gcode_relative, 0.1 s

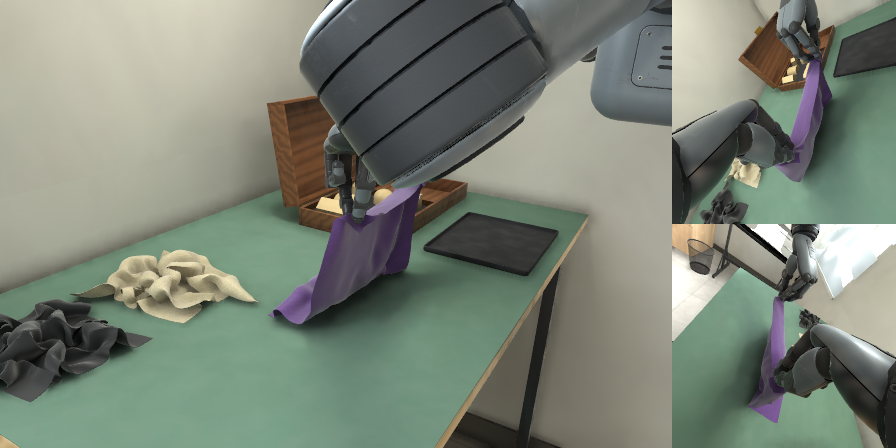R 406 -139 982, -1 2 -100, 29 96 2, 0, tips 16 39 123, 23 47 124, 6 48 123, -14 43 56. L 398 90 977, 3 -4 -100, -70 71 -4, 0, tips 16 -38 125, 24 -51 125, 6 -50 126, -14 -43 56. Base. Camera 42 745 1224, 48 -81 -34, -85 -52 4

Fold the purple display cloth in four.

T1 G91 G1 X-7.6 Y0.6 Z-6.3 A0.0 B0.0 C0.0 S0.4
T2 G91 G1 X-6.4 Y0.1 Z-5.8 A0.0 B0.0 C0.0 S0.4
